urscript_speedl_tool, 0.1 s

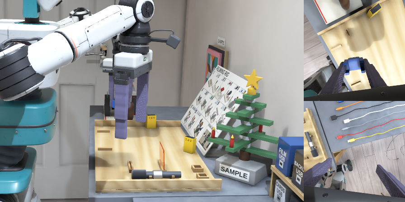R -32 283 932, 0 100 0, -28 0 -96, 128. L -99 394 1554, 0 100 -1, 99 0 -17, 52. Base. Camera 535, 1 24 97, 100 -5 0

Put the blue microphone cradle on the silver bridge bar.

speedl(in_tool([0.000, 0.000, 0.000, 0.00, 0.00, 0.00]), a=5) # right
rq_move(0) # right
speedl(in_tool([0.218, 0.006, -0.135, -0.02, 0.02, -0.34]), a=5) # left
rq_move(180) # left
set_base([0.000, 0.000, 0.00])
